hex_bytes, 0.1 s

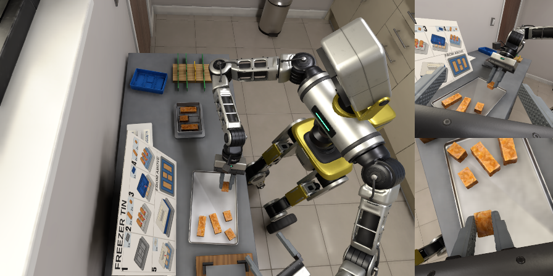R 144 962 333, -5 85 -53, -99 0 10, 24. L 229 808 96, -54 7 84, 84 8 54, 110. Base. Camera 1028, 7 87 48, 100 -8 0

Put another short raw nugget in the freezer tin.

76C87E7817848058C8FFF800800800800800800000800800800
